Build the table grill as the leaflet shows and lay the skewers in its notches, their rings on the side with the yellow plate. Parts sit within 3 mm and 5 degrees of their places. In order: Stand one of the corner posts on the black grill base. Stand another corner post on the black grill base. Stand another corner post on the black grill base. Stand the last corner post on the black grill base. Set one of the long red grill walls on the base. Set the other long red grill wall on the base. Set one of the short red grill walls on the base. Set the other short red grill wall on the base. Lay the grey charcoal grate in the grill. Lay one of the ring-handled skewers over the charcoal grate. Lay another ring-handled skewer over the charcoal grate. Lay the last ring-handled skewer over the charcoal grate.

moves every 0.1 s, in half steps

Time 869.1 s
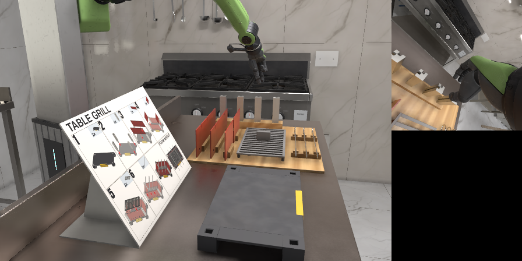C518 R568558606526596493526500597039t515520624i524574625m506574625r490541566e507461557

R496500505
R496500505497500499500
hold
hold
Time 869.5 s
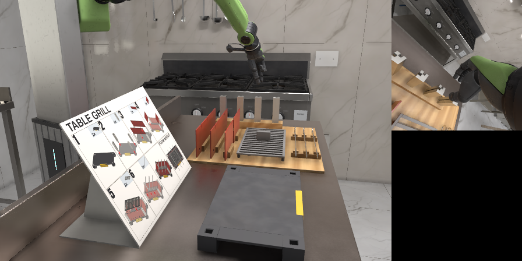C518 R567558607526596492526501597039t515520624i524574625m506574625r490541566e507460558

hold
R500504500
R500516500e499518498
R500532500e499534498
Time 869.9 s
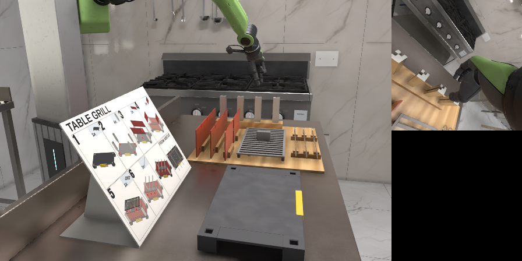C518 R567559607526596492526501597039t515520624i524574625m506574625r490541566e507461558

R501546502e499544498
R501556502e499548498
R501556502e499548498
R501554502e499546498
